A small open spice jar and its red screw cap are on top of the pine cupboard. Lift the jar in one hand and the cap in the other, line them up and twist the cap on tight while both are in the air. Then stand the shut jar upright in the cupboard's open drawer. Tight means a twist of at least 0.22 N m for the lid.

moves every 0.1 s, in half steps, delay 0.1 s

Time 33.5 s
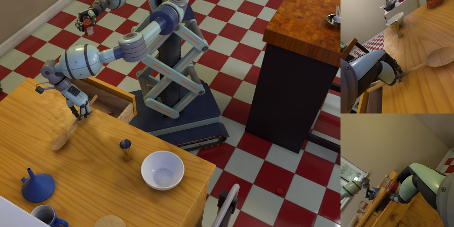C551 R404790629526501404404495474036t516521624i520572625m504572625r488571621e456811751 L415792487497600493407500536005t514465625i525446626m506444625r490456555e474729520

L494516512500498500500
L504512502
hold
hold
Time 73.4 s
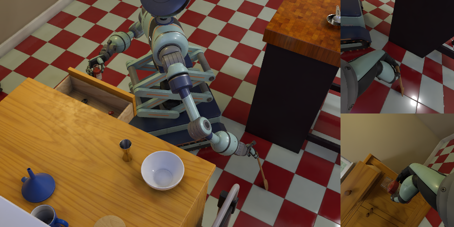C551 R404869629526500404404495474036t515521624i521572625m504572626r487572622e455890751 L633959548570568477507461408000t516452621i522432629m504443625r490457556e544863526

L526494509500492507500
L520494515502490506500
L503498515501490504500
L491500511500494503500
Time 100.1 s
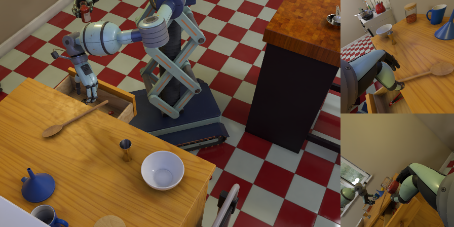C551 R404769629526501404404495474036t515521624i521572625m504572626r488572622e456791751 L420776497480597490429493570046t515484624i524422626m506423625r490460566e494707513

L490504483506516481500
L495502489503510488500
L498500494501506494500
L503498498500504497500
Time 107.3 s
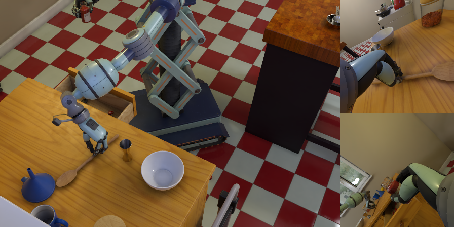C551 R404769629526501404404495474036t515521624i521572625m504572626r488572622e456791751 L437791445494598484408500539004t515467624i523452625m506444626r490459561e481723515

L487438588502486506500t500508500i500486501m500491500r500501503
L481456607504482509500t500510500i501482500m501489499r500501504e498476501
L476478618507476513500t500511500i501485500m500489500e489482505
L477490622507474513500t500511500i501485500m500489500r500500502
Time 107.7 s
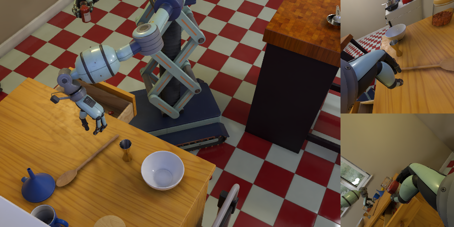C551 R404769629526500404404495474036t515521624i521572625m504572626r488572622e456790751 L433781464489598484404493528025t515476624i523437626m506435625r490460564e489715513

L476492625507474513500t500512500i500487500m500489500
L476492625509474513500t500512500i500487500m500489500
L479492626509472513500t500512500i500488500m500488500
L489496629505472511500t500512500i500489500m500488500
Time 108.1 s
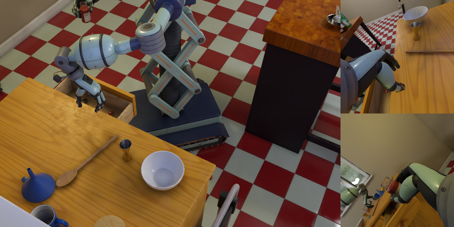C551 R404769629526501404404495474036t515521624i521572625m504572626r488572622e456790751 L427779491481597486402483509054t515490624i524421626m506421625r490460566e492714512

L501500629502474506500t500512500i500489500m500488500e470494509
L526506622497474500500t500507500i500492500
L550512614493476493500
L573518602490478485500t500499500
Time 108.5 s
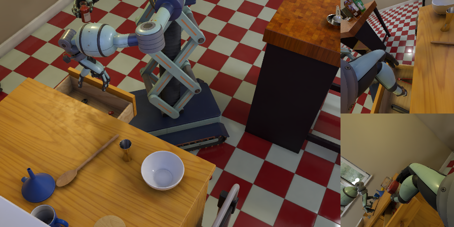C551 R404769629526500404404495474036t515521624i521572625m504572626r488572622e456790751 L429779517482596480403479490079t514502624i524408626m506408625r490460566e492713512

L590522591488480479500t501498500
L599526579485482476500t501497500
Rt501523494i500489497r500495499 L603530572483484476500
L605534565483486476500t500499500e476516505
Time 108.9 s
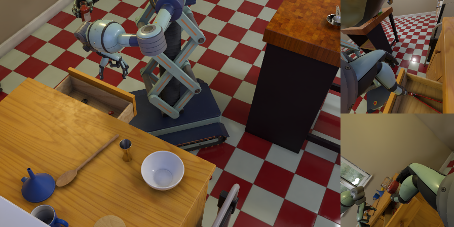C551 R404769629526500404404495474036t515521624i521572625m504572626r488572622e456790751 L448784535499595467403491478078t515500624i524407626m506407625r490460566e493715512

L608542555484486474500e475520506
Re480494497 L608550541485486476500e476528505
L607558529484488477500e480532502
L606568515485492479500
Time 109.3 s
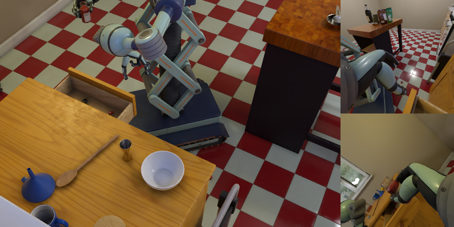C551 R404769629526500404404495474036t515521624i521572625m504572626r487571622e456791751 L472793546519588456405505469077t515499624i524407626m506407625r490460566e492720512

L606576503486494480500
L600576495487494482500
L597578492488494484500
L596580493492498486500e503558508
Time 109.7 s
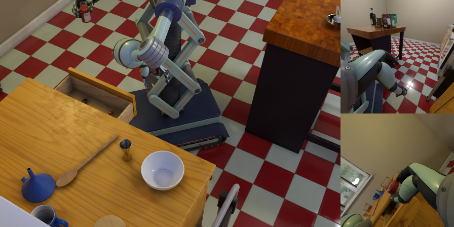C551 R404769629526501404404495474036t515521624i521572625m504572626r487571622e456791751 L494810545533579448408515463077t515499624i524407626m506407625r490460566e493729512

L593584495497504490500e510562507
L591588496505508494500e521564509
L589590500512512499500e530564511
L586592503517516503500e535558512
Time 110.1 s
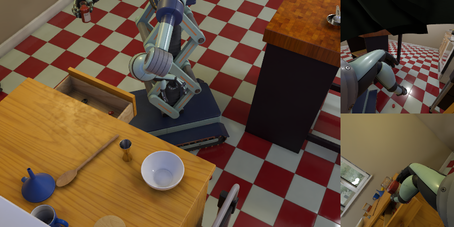C551 R404769629526501404404495474036t515521624i521572625m504572626r487571622e456791751 L515829544537576447408521467077t515499624i524407626m506407625r490460566e498742513

L581594506523520505500e537554513
L579596507529522509500e535548514
L577598509530524511500e533546516
L577598509530524511500
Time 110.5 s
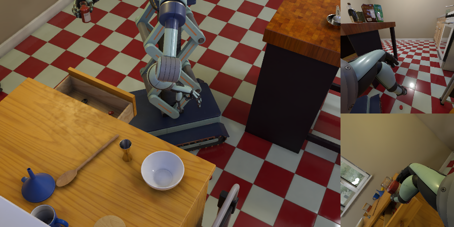C551 R404769629526501404404495474036t515521624i521572625m504572626r487571622e456791751 L532851545526586456403521486077t515499624i524407626m506407625r490460566e507755516

L577598509530524511500
L576598507531526510500e525544524
L576598507531526510500
L577598509531524512500
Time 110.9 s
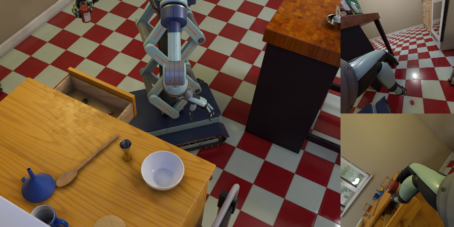C551 R404769629526500404404495474036t515521624i521572625m504572626r487571622e456791751 L548873548513596473402515509077t515499624i524407626m506407625r490460566e513765521

L575598508530524511500
L568588506526522509500
L557574504523518508500
L541552503516514506500e522524524
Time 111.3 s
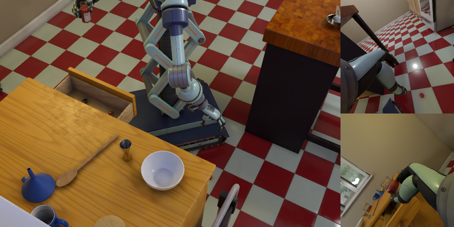C551 R404769629526501404404495474036t515521624i521572625m504572626r487571622e456790751 L563894550502600493404504528077t515499624i524407626m506407625r490460566e519777529

L526532501510508503500
L513514501506504501500
hold
hold
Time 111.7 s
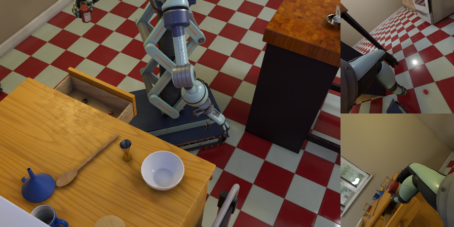C551 R404769629526501404404495474036t515521624i521572625m504572626r487571622e456791751 L568900551500600500406500534077t515499624i524407626m506407625r490460566e523782534

hold
hold
L500500500
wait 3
L502502499
R504504499e482502496 L502508499e495504496
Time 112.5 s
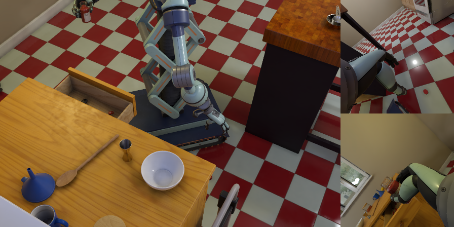C551 R404769629526501404404495474036t515521624i521572625m504572626r487571622e456791751 L567900550500600500406500534077t515499624i524407626m506407625r490460566e523782534

R504512499e482510496 L501514502e494510495
R503518500e482516496 L502518503e494516495
R503522500e482522496 L503524500e493522493
R503528500e481528494 L502530499e491528494
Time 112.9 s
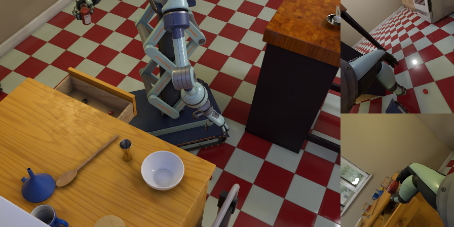C551 R404773629526501404404495474036t515521624i521572625m504572626r487571622e456793751 L567904551500600500406500534077t515499624i524407626m506407625r490460566e523784534

R503534500t499523494i500490498r501495498e482534496 L501538502e491534494
R503540500e482536496 L501542502e493538497
R506546501e482534498 L503548500e493542500
R506544501e482534498 L503546500e493542500
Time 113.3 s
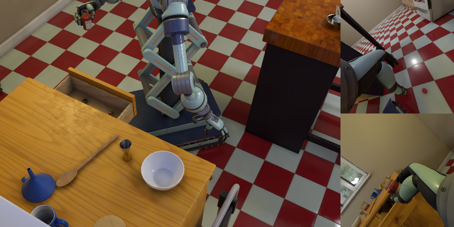C551 R404782629526501404404495474036t515521624i521572625m504572626r488571621e456801751 L567913550500600500406500534077t515499624i524407626m506407625r490460566e523793534

R503540500e482536496 L502542499e493540497
R504536499t500523494r500496499e481536494 L502538499e491536494
R504538499e482536496 L500540500e492538496
R504538499e482536496 L501540502e493538497
